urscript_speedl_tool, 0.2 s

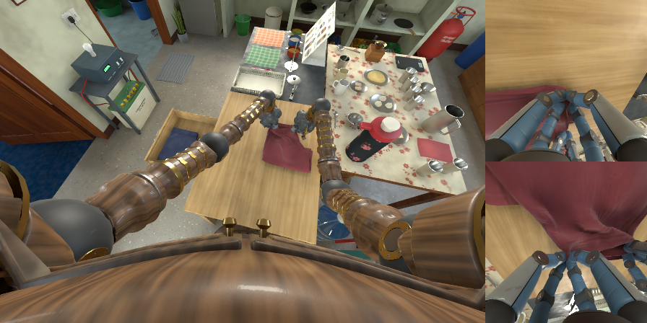R 336 906 665, -10 96 27, -50 -28 82, 0, tips 0 -11 179, 15 3 180, 2 8 183, -9 -1 181. L 181 909 701, 22 96 19, -52 -5 85, 7, tips 0 11 179, 9 1 181, -1 -16 179, -13 -1 180. Base. Camera 1076, 0 90 44, 100 0 0

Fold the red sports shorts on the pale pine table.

speedl(in_tool([-0.014, 0.002, 0.058, 0.00, 0.02, -0.04]), a=5) # right
rq_move(255) # right
set_thumb([0.000, -0.005, 0.000]) # right
set_index([0.008, 0.001, 0.000]) # right
set_middle([0.000, 0.000, 0.000]) # right
set_ring([-0.005, 0.004, 0.007]) # right
speedl(in_tool([0.008, 0.033, 0.062, 0.00, 0.00, 0.00]), a=5) # left
rq_move(255) # left
set_thumb([0.000, 0.000, 0.000]) # left
set_index([0.000, 0.000, 0.000]) # left
set_middle([0.000, 0.000, 0.000]) # left
set_ring([0.000, 0.000, 0.000]) # left
set_base([0.000, 0.000, 0.00])
